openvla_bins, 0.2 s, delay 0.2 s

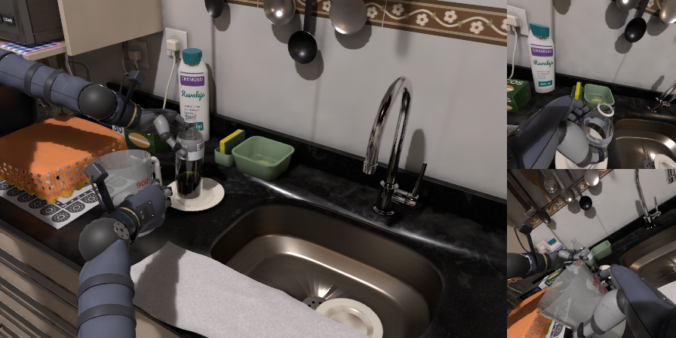R -241 47 889, -52 -11 85, 83 -27 48, 93, tips 14 -7 124, 21 103 125, 4 99 126, -12 96 122, -28 97 106. L -147 -54 1040, 69 71 12, -31 44 -84, 56, tips 17 -8 124, 21 -79 125, 4 -78 126, -13 -75 121, -27 -73 109. Camera 635, 3 -86 -51

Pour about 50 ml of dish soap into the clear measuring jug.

114 126 148 135 114 127 206 129 128 128 128 128 128 128 128 128 128 128 128 128 128 128 128 128 128 128 128 128 108 128 128 128 128 128 128 128 128 128 128 128 128 128 128 128
